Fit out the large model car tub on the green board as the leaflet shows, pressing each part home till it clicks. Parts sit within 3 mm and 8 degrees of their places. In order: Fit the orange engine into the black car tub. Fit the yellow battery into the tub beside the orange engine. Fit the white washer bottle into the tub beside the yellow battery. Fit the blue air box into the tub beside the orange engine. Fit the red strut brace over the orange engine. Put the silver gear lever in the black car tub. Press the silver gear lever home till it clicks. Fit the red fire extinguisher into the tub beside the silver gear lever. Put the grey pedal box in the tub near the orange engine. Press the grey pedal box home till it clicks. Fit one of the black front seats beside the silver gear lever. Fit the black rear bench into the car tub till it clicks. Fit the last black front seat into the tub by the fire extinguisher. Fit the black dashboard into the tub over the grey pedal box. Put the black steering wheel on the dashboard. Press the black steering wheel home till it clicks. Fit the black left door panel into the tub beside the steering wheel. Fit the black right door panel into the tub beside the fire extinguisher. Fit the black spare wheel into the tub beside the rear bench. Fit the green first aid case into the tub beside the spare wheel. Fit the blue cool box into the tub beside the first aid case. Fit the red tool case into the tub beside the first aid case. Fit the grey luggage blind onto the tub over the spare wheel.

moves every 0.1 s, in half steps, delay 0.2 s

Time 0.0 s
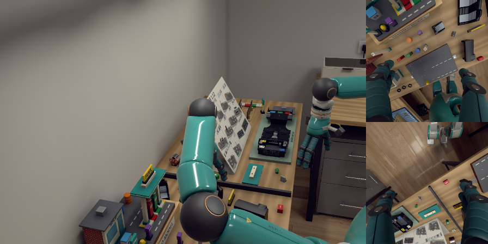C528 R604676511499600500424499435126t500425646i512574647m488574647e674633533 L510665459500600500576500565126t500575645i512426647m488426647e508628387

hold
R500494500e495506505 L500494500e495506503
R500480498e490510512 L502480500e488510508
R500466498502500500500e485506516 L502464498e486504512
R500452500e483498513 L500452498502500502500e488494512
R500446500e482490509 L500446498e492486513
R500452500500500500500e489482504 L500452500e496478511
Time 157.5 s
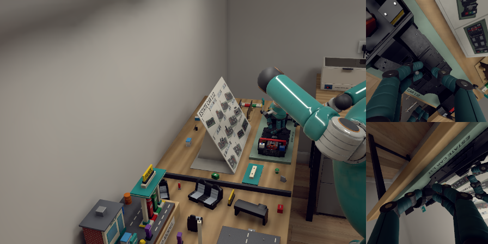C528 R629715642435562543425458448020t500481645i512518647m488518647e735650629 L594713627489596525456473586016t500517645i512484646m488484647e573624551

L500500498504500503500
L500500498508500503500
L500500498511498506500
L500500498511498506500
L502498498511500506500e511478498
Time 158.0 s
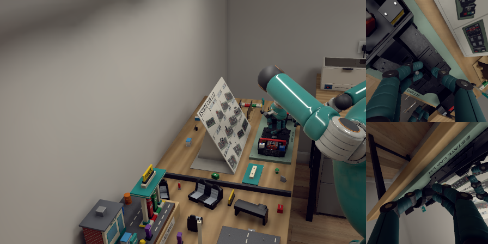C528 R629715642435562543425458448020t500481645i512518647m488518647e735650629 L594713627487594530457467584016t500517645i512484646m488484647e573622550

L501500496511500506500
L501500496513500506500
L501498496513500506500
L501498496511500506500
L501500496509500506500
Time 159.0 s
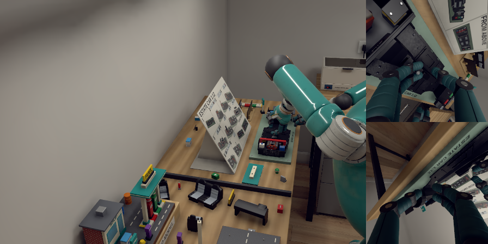C528 R629715642435562543425458448020t500481645i512518647m488518647e735650629 L594712626478586546460449576016t500517645i512484646m488484646e579613550

hold
hold
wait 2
L500502500
hold
L500502500
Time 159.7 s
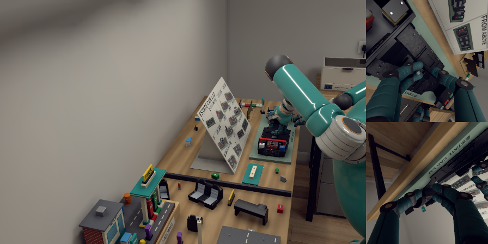C528 R629715642435562543425458448020t500481645i512518647m488518647e735650629 L594712626478586546460449576016t500517645i512484646m488484646e579613550

hold
L500502500500496500500i500499501
L500502500502488500500
L498502500502484500500m500499501
L498500500500484500500
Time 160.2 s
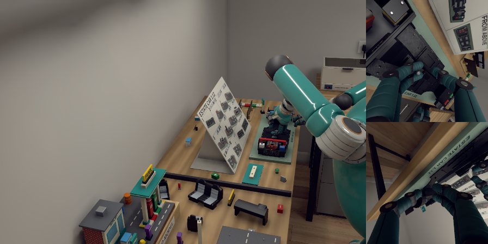C528 R629715642435562543425458448020t500481645i512518647m488518647e735650629 L594712626477586546459449575016t500517645i512485646m488484646e580613550

L500500500500484500500m500499501
L500502500500486502500
L500502500500492500500
hold
L500500500500500500500i500498501
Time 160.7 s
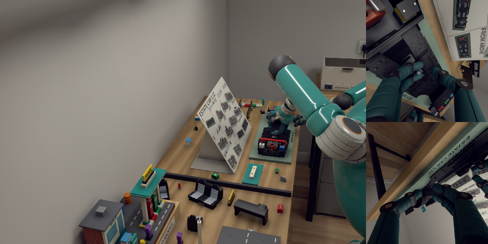C528 R629715642435562543425458448020t500481645i512518647m488518647e735650629 L594712625470586543449448568016t500517645i512485647m488484647e582614551

hold
Li500497501m500498500
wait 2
L500502500500494500500i500497500
L500502500500488500500m500499500
L500502500500486500500
L500500500500488500500
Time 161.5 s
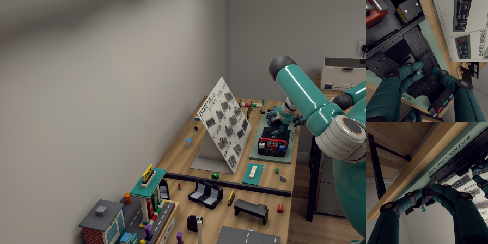C528 R629715642435562543425458448020t500481645i512518647m488518647e735650629 L594712625469586542446448567016t500517645i512485647m488484647e583615552

L500500500500490500500
L500500500500492500500i500497501
Lm500501500
hold
hold
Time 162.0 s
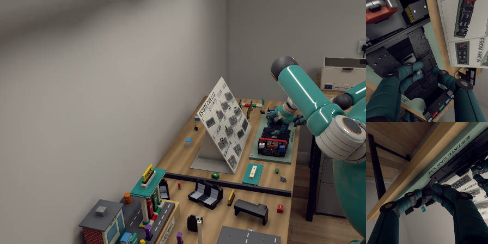C528 R629715642435562543425458448020t500481645i512518647m488518647e735650629 L594712625465586538440448561016t500517645i512484646m488483647e585615553

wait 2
L500500500
hold
L502498498i500497502
L505498497
L505498495
L505498493
L505498495
L505498495i500500499
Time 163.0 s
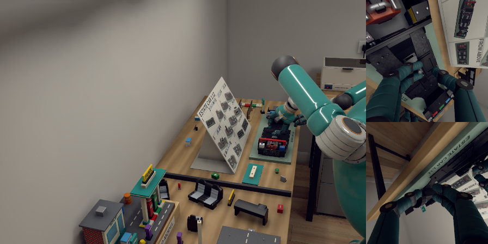C528 R629715642435562543425458448020t500481645i512518647m488518647e735650629 L595712624465586538440448561017t500517645i512483648m488484647e585614552

L505496495i500502499
L505492495
L505490495
L505488497
L502486498
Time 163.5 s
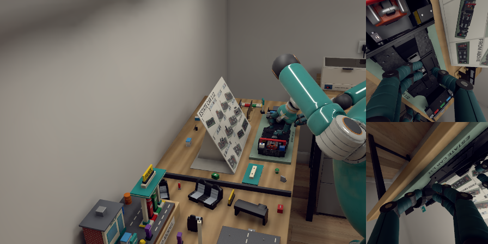C528 R629715642435562543425458448020t500481645i512518647m488518647e735650629 L596710623465586538440448561017t500517645i512483647m488484647e585612552

L500486498
L500490498
hold
hold
hold
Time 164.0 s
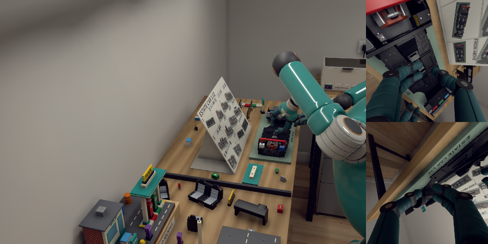C528 R629715642435562543425458448020t500481645i512518647m488518647e735650629 L597707622466586538440448561016t500517645i512483647m488484647e585611551

hold
L500500502501494494500t500503500i500497499m500497500
L500498502502486486500e489500496
L498494502502478478500m500497500
L497492504503472472500t500501500i500499500
L498494502502466468500
L497496504500464467500
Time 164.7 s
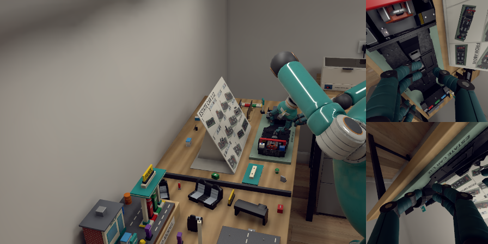C528 R629715642435562543425458448020t500481645i512518647m488518647e735650629 L596706622472589536427456552022t500520645i512481646m488482647e581611550

L497498504500464467500
L495500503497464469500
L497500504496464469500
L498500502496462469500
L496500501493462470500
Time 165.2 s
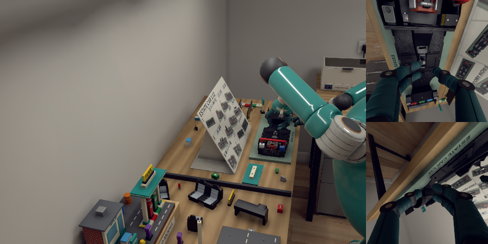C528 R629715642435562543425458448020t500481645i512518647m488518647e735650629 L596706623489595528404482523022t500520645i512481646m488481647e572616548

L497500504491462472500
L497502504491464472500
L497500504491466474500
L498500502491472480500
L498500502494480487500
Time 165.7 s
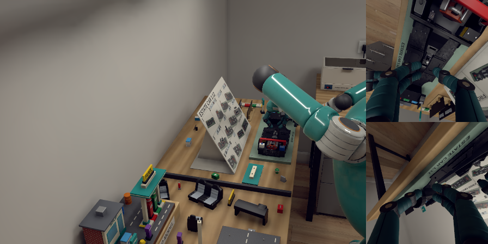C528 R629715642435562543425458448020t500481645i512518647m488518647e735650629 L595706623507598520401510489022t500520645i512481646m488481647e566623547

L498500502496486491500
L500500500495492493500
L502500500498496498500
hold
L500500500500500500500
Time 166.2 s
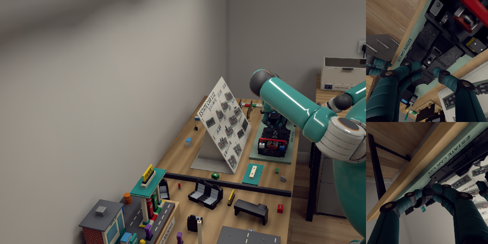C528 R629715642435562543425458448020t500481645i512518647m488518647e735650629 L595706623515598516406519473022t500520645i512481646m488481647e565625547

hold
hold
hold
L500506500500508500500
L498516500500516498500
L498526500500518498500
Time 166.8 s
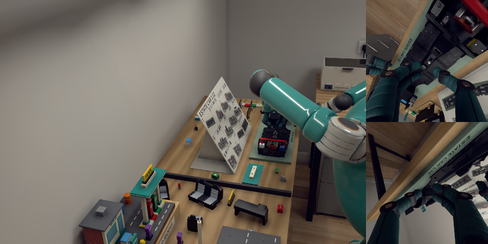C528 R629715642435562543425458448020t500481645i512518647m488518647e735650629 L595706624515598516406519473022t500520645i512481646m488481647e565626547

L498532498500514498500
L500526498500508500500
L498518500500504500500
L500510502
L500508500
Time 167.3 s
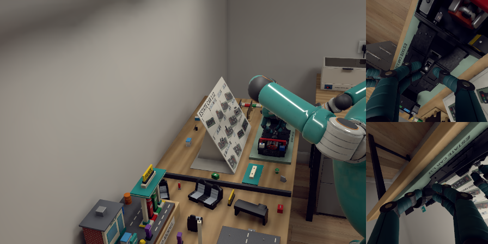C528 R629715642435562543425458448020t500481645i512518647m488518647e735650629 L595713623518597514403520485022t500520645i512481646m488481647e564631548

hold
hold
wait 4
L500500502t500496500i500504500m500504500
Lt500495500m500505500
L500500500500500502500t500495500i500504500m500505500
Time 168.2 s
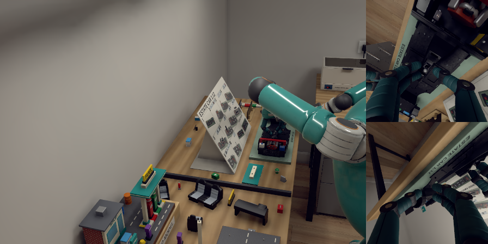C528 R629715642435562543425458448020t500481645i512518647m488518647e735650629 L595714623518597514403520485022t500520645i512481646m488481647e565632548

Lt500495500i500504500m500505500
Lt500495500i500504500m500505500
Lt500495500i500504500m500505500
Lt500495500i500505500m500506500
Lt500495500i500505500m500506500
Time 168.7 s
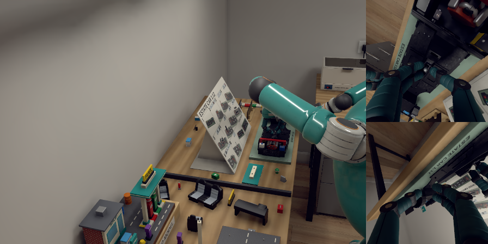C528 R629715642435562543425458448020t500481645i512518647m488518647e735650629 L595714623517597514403519485009t500513645i512487646m488487647e565632548

Lt500495500i500505500m500506499
Lt500499500i500500499m500507499
Lt500497498i500503498m500503498
Lt500494496i500506497m500503498
Lt500494497m500503498
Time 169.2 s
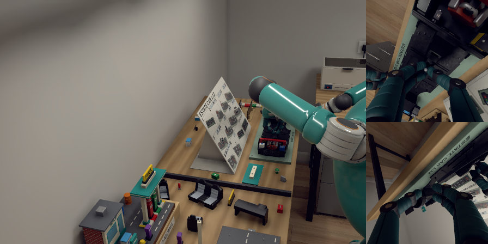C528 R629715642435562543425458448020t500481645i512518647m488518647e735650629 L595714623517597514403519485000t500508646i512490647m488494647e565632548

Lt500496498m500502499
hold
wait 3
L500498500500492500500t500494498i500507498m500503499
L500498500500486500500t500494497i500508497
L500500500500484500500t500493497
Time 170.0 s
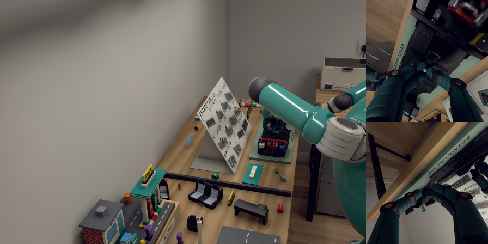C528 R629715642435562543425458448020t500481645i512518647m488518647e735650629 L595714623517597514403519483000t500506644i512491646m488496645e565632548

L500500500500484500500t500493497i500508497m500504499
L500498500500488500500
hold
Lt500492496
hold
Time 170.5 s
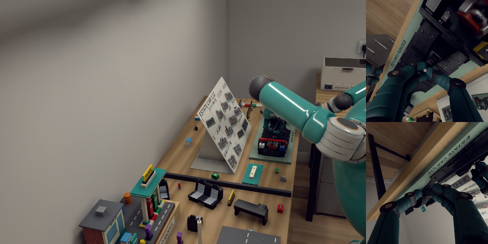C528 R629715642435562543425458448020t500481645i512518647m488518647e735650629 L595714623515597516406519472000t500506644i512491646m488497645e565630548

hold
L500500500
Lt500494498i500507498
Lt500498499i500502499m500501499
Lt500501500i500499500m500499500
Lt500502500i500498500m500498500
Lt500503500i500496500m500496500
Lt500504500i500496500m500495500
Lt500512500i500489500m500487501
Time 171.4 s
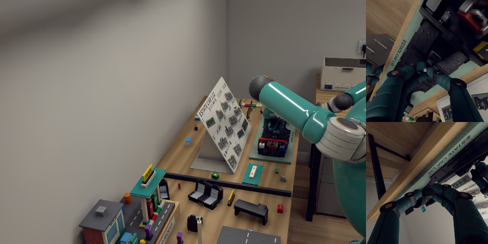C528 R629715642435562543425458448020t500481645i512518647m488518647e735650629 L595714623515597516406519472000t500508645i512489647m488495645e565630548

Li500492500
Li500495500m500490502
Lt500503501m500494501
hold
hold
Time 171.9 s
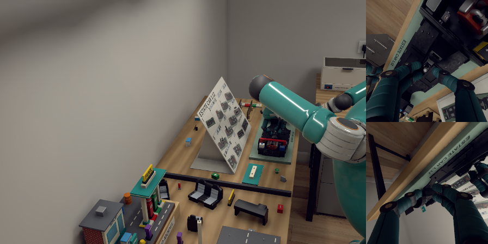C528 R629715642435562543425458448020t500481645i512518647m488518647e735650629 L595714623515597516406519472021t500520645i512481647m488482646e565630548

Lm500498501
hold
Lm500498501
hold
Lm500498500
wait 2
R506492499497500495500t500491500i500508500m500508500 L500482500
R513484494492502488500t500490500i500510500m500510500 L498462498500502500500
R518474489489502484500 L494444489502510502500m500501500
R523470486486502479500 L489440472503520505500
R530462483481502472500 L478456441504544509500
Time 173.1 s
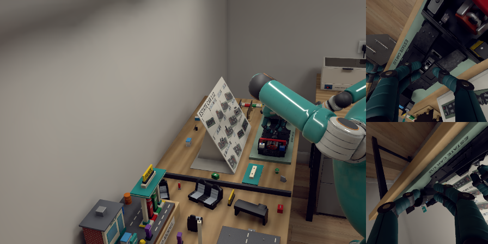C528 R631713641439568541423460450034t500474645i512525647m488525647e735645629 L595709623515597516405519474022t500520646i512481647m488480647e564625546

R534456480475502467500 L467480413505566515500
R536450478474502463500 L460494395505578517500e443464431
R539448477474502463500 L459496391503582517500e445470425
R541450477474504463500 L459496391503582517500
R541450477475504461500 L458494393501582514500
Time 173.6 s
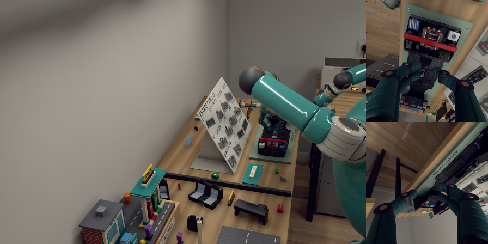C528 R640701635462589526413474458040t500471645i512528647m488528647e735633628 L586701602511598514404507527022t500520646i512481647m488481647e550615529

R536454478476502463500e472488511 L458496395501582514500
R532460481479502468500e474486509 L456498396499584514500
R523468486484502475500e476492510 L450496404499584514500
R516480491487502481500e484502509 L445500411498584512500
R511486494492502488500 L437496423498584512500
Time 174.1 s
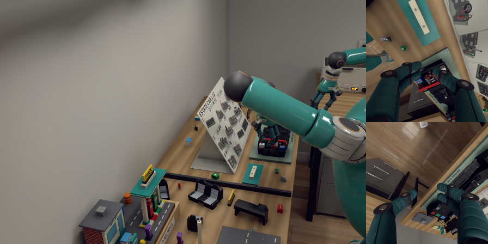C528 R650689629492599506407494464040t500471645i512528647m488528647e729630630 L574700573506599509451495587022t500520646i512481647m488481647e537613505

R509490497496502491500 L429496430496584511500
L422496439496584511500
R500498500 L414496448496584509500e494506432
L406496459494584509500
L400496468492584509500
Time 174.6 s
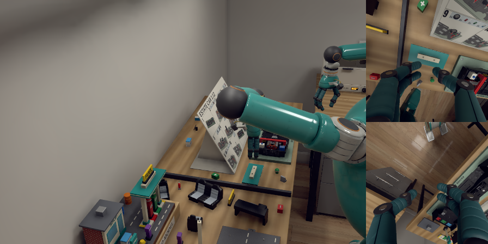C528 R653686627500600500406500465040t500471645i512528647m488528647e728630631 L555699554500600505527496596022t500520646i512481647m488481647e532616483

L395498475492584509500
L388496480492586509500
L385496483491586506500
L385496483491584506500e498506498
L387498484489584506500
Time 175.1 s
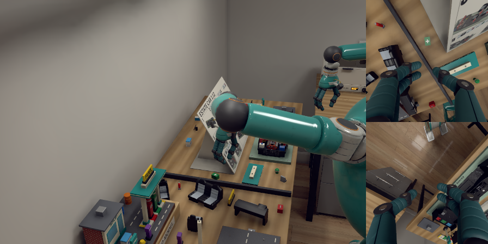C528 R653686627500600500406500465040t500471645i512528647m488528647e728630631 L525698546494600500587505548022t500520646i512481647m488481647e531620474

L387496486489584506500
L393498487487582504500
L401502486487574502500
L427520489491556503500
L455538492495536503500
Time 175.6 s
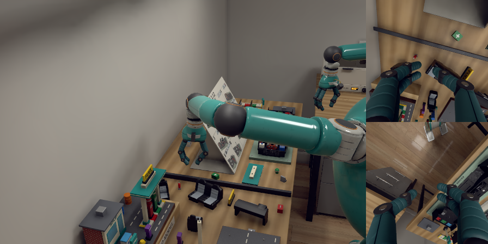C528 R653686627500600500406500465040t500471645i512528647m488528647e728630631 L495697541489599495596510474022t500520646i512481647m488481647e529623478

L478536498498518502500
L494526501
L500516500
L502510500
hold
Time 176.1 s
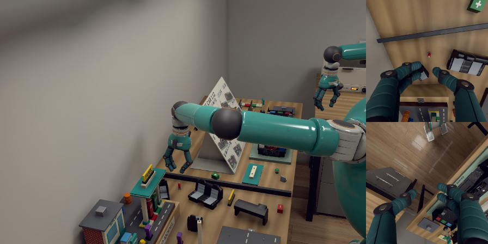C528 R653686627500600500406500465040t500471645i512528647m488528647e728630631 L486705540487599494588509452022t500520646i512481647m488481647e528628480

hold
L500500500
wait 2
L500504500500512500500
L498512500500524500500e500498498
L498524498500530500500
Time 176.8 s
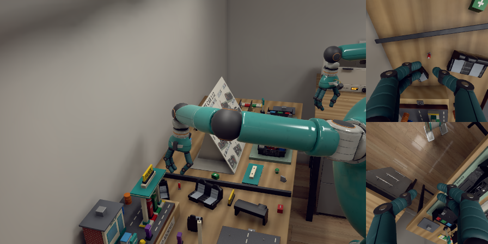C528 R653686627500600500406500465040t500471645i512528647m488528647e728630631 L486705540487599495587509452022t500520646i512481647m488481647e528628480

L500534498500532500500
L500550498498522500500
L500558500
L500550502
L500532500
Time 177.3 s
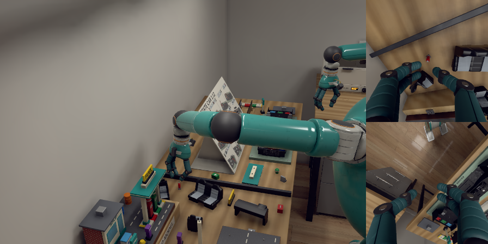C528 R653686627500600500406500465040t500471645i512528647m488528647e728630631 L486715540486599497573508433022t500520646i512481647m488481647e527632481

L500518500
L500510500
hold
hold
hold
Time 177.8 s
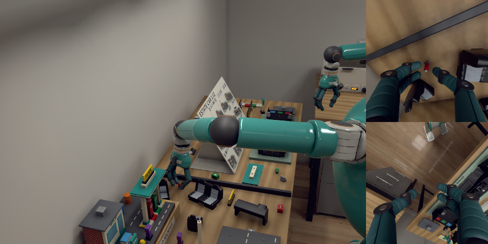C528 R653686627500600500406500465040t500471645i512528647m488528647e728630631 L486722540486599497573508433022t500520646i512481647m488481647e527634482

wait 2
Lt500494500i500505500m500505500
hold
Lt500494500i500505500m500505500
Lt500494500i500506500m500505500
Lt500494500i500505500m500505500
Lt500494500i500506500m500505500
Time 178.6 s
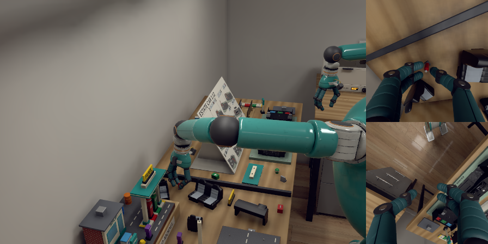C528 R653686627500600500406500465040t500471645i512528647m488528647e728630631 L486722540486599497573508433010t500513646i512486647m488486647e527634482

Lt500494500i500506500m500505500
Lt500500499i500501499m500505500
Lt500500499m500505500
Lt500495498i500505498m500501499
Lt500491497i500507498m500502498
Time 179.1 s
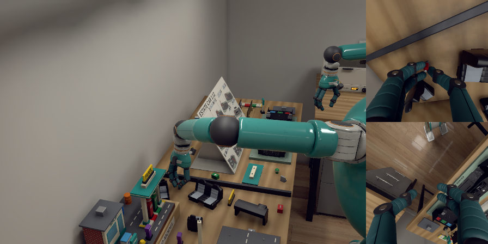C528 R653686627500600500406500465040t500471645i512528647m488528647e728630631 L486722540486599497573509433002t500510646i512489647m488493647e527634482

Lt500490497i500508498m500502498
Li500509497
Lt500494497i500510496
Li500510497
hold
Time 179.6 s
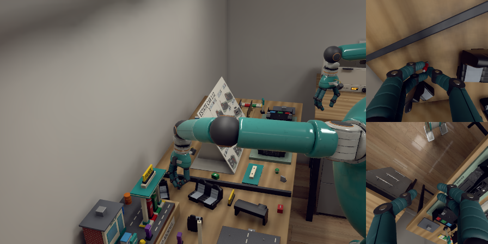C528 R653686627500600500406500465040t500471645i512528647m488528647e728630631 L486722540486599497573509433000t500506646i512488648m488495645e527634482

hold
hold
L500488500
L500470500
L504448501
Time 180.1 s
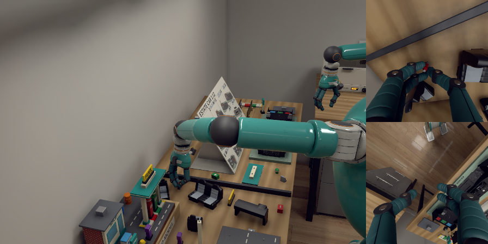C528 R653686627500600500406500465040t500471645i512528647m488528647e728630631 L486721540486599497573508433000t500507645i512488648m488495645e527634482

L512434500
L536424504502500500500
L561424509502502500500e512454470
L589444512
L611468514500504498500
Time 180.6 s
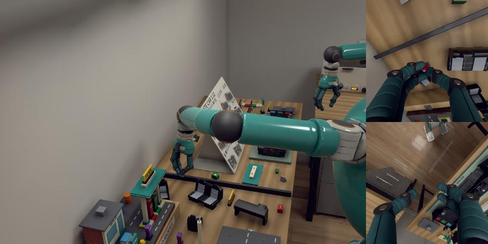C528 R653686627500600500406500465040t500471645i512528647m488528647e728630631 L494703541485599498573510432000t500507645i512488648m488495645e529625476

L621490514500504498500t500494498i500510496
L621494518502504498500
L623498518502504498500
L622498520502504498500e504484525
L619498530502504498500e504482547
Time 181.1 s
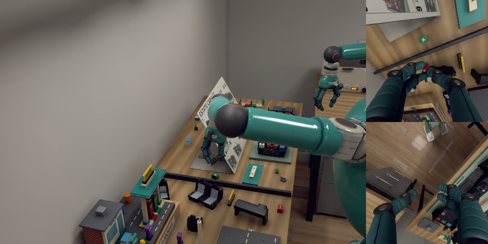C528 R653686627500600500406500465040t500471645i512528647m488528647e728629631 L526699545485599500570511430000t500507646i512488648m488495645e530621473

L615498541502504498500e502488565
L608496556504504499500e507484583
L602500567502504498500
L589500583502504498500
L578498595504504501500
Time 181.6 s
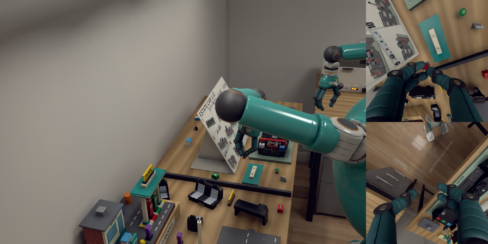C528 R653686627500600500406500465040t500471645i512528647m488528647e727630631 L556698558485599504568513427000t500507646i512488648m488495645e533616493

L565498603504504501500
L553498609502504498500e544504604
L544498614502504498500
L540498617504506501500
L537500619504504501500
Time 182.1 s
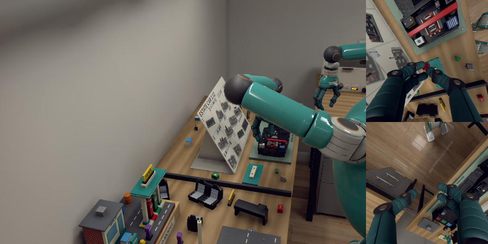C528 R653686627500600500406500465040t500471645i512528647m488528647e727630631 L574697586486599506565514425000t500507646i512488648m488495645e544618523

L536502616504504501500
L534518606504504501500
L529536589504504501500
L516552558t500495498i500511495
L507558530
